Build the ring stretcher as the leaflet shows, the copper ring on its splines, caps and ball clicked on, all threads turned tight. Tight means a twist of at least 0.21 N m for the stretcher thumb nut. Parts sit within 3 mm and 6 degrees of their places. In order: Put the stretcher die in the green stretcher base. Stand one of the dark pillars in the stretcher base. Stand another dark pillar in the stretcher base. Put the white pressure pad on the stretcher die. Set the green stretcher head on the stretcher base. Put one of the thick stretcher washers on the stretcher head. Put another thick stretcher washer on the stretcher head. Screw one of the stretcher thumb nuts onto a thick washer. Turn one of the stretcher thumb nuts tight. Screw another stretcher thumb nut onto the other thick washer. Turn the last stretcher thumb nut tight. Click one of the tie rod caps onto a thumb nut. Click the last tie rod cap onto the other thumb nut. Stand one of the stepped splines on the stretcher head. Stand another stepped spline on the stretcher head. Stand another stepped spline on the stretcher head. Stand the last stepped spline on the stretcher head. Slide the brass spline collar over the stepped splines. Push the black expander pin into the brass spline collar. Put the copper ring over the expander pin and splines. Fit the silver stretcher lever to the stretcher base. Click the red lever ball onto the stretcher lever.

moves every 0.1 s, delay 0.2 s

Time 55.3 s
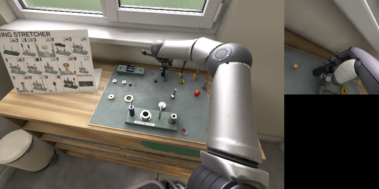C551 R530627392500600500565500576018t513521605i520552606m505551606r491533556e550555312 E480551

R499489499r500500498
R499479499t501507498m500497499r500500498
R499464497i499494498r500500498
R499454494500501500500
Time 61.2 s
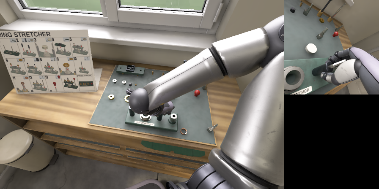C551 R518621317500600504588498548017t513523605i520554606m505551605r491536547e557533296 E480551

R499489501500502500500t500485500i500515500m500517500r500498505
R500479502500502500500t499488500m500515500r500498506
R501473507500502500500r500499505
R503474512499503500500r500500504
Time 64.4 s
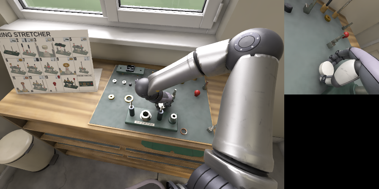C551 R523636337500600500594500533031t512517605i520560606m505560605r491534553e553544305 E480551

R490456491500490499500t501508499r500500498
R483455486500484499500
R477458481500478499500r500500498
R472467476500473500500
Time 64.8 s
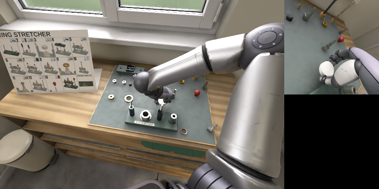C551 R521625335500600500592500540031t513517604i520560606m505560605r491534551e556540302 E480551

R469475473500469500500
R467485473500468500500r500501498
R468492474500468500500
R472499477499473500500
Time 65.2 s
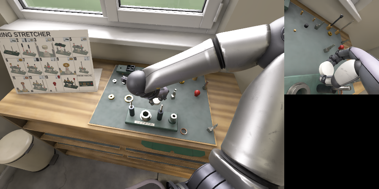C551 R512614327500600500574500568031t513517605i520560606m505560605r491535549e557533295 E480551

R477503481500478500500
R485510487500486500500
R491516493500492500500
R495521496
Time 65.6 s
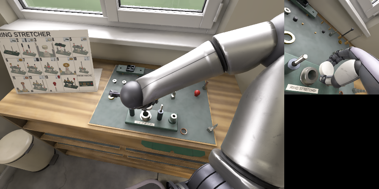C551 R504614322500600500555500584031t513517605i520560606m505560605r491535548e556531295 E480551

R498523498
R499518499
hold
hold
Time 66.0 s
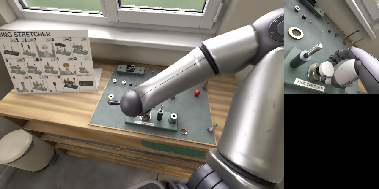C551 R503621320500600500551500586031t513517605i520560606m505560605r491535548e552532297 E480551

hold
hold
R499501500
R499502500
R499504501500500501500
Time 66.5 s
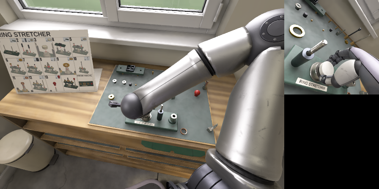C551 R503623320500600500551500586031t513517605i520560606m505560605r491535548e551533299 E480551

R499505500
R499506500
R499506499
R499505499
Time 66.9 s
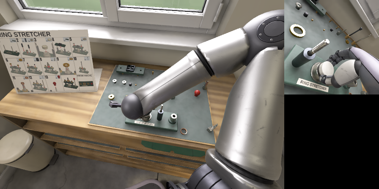C551 R503624321499600500551500586031t513517605i520560606m505560605r491535548e551534299 E480551

hold
hold
hold
R500501499500499500500t501504500i500497500m500498500
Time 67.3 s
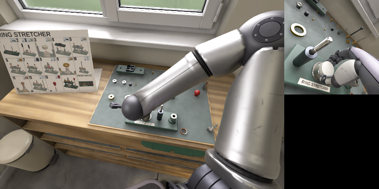C551 R503625321499600500551500586031t513516605i520560606m505559605r491535548e550535300 E480551

R500501499500498500500t500501500i500500501m500500501
Rt500499500i500502500m500502500
R499501499499498500500t500498499i500503499m500503500
R499501500499498500500t500496500i500504499m500505500
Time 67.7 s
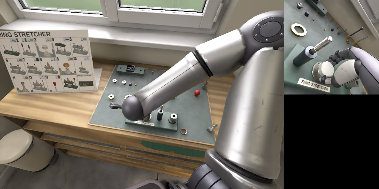C551 R503625321499600501550500587032t513515605i520560606m505559605r491535548e550535300 E480551

R499499500500497500500t500492500i500509500m500510501r500499502
R499489501t500486500i500516500m500521501r500499504
R499478502t500485500i500517500m500519501r500499505
R497466507500499500500m500512500r500499505
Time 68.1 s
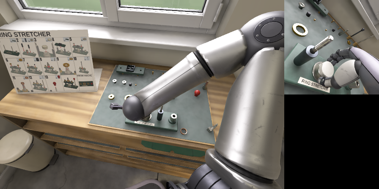C551 R503625321499600500548500588045t513510605i520567606m505567605r491535549e551535300 E480551

R496460514500498499500t500495500m500504500
R492461525500497499500r500500502e514496490
R489466535500496500500e508500496
R486476548500495500500r500500501
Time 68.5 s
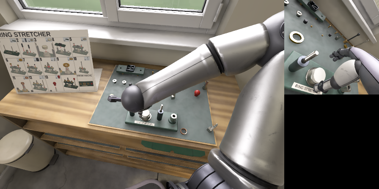C551 R502615324499600500546500589072t512497605i520581606m506582605r491534554e554532296 E480551

R484484558500493500500
R482494565500492500500
R481501568500492500500
R481508569501492500500
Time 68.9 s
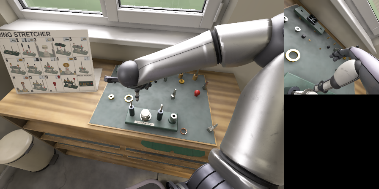C551 R498608339500600500541501591072t512497605i520581606m506582605r491534555e555532296 E480551

R480512569501492500500
R480517569501492500500
R481520569501492500500
R481523568501492500500
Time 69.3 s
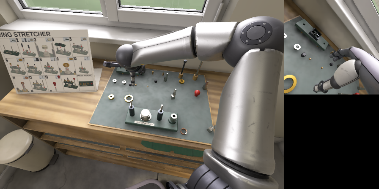C551 R492610360500600499533501594072t512497605i520581606m506582605r491534556e548538303 E480551

R481524566501492500500
R482525562501492500500
R484525556502493500500
R487523545502494500500
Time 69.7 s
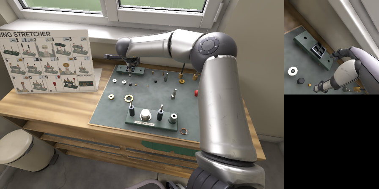C551 R487617382500600499525501597072t512497605i520581606m506582605r491534556e537548311 E480551

R490519534
R493512520501497500500
hold
R498502503
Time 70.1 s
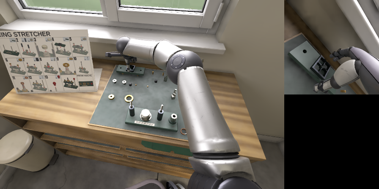C551 R483624396500600499519501598072t512497605i520581606m506582605r491534556e526562315 E480551

hold
hold
hold
R499510499t500503500i500497500m500496500
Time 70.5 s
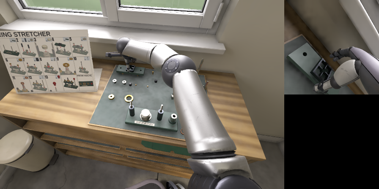C551 R483625398500600500518500598072t512497605i520581606m506582605r491534556e524565315 E480551

R500519498t500504500i500496500m500495500
R500523498i500496500m500495500
R500520499t500503500i500496500m500495500
Rt500503500i500496500m500495500
Rt500503500i500496500m500495500
